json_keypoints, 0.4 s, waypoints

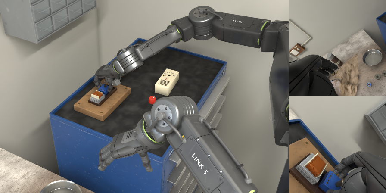R 689 -188 60, 9 -17 -98, 96 -26 13, 25, tips 13 20 104, 20 57 105, 5 57 105, -8 36 47, -18 35 43. L 467 325 244, 0 0 -100, -100 0 0, 81, tips 13 10 103, 18 -89 104, 3 -90 105, -11 -90 102, -24 -88 86. Base. Camera 327 853 848, 15 -78 -60, -98 -21 3
{"right": {"points": [678.2, -167.4, 177.7, 667.1, -182.0, 57.0, 710.0, -193.6, 62.8], "thumb": [12.8, 19.7, 104.4], "index": [20.3, 57.1, 105.1], "middle": [4.7, 57.2, 105.0], "ring": [-8.1, 35.9, 47.0], "little": [-18.3, 35.0, 42.7]}, "left": {"points": [466.9, 325.6, 364.2, 416.4, 325.4, 244.3, 517.0, 325.5, 244.1], "thumb": [12.6, 10.4, 103.3], "index": [17.7, -89.1, 104.2], "middle": [3.4, -89.5, 105.2], "ring": [-10.5, -90.1, 102.1], "little": [-23.7, -87.9, 85.7]}, "base": [0.0, 0.0, 0.000]}

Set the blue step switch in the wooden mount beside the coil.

{"right": {"points": [667.9, -184.8, 174.9, 668.2, -184.9, 53.9, 697.1, -193.3, 57.8], "thumb": [14.6, 37.5, 99.6], "index": [19.1, 47.3, 102.5], "middle": [4.5, 48.6, 102.0], "ring": [-8.2, 36.0, 46.8], "little": [-17.8, 34.1, 43.5]}, "left": {"points": [466.5, 324.9, 364.4, 416.1, 324.8, 244.5, 516.7, 324.8, 244.3]}, "base": [0.3, 0.3, 0.001]}
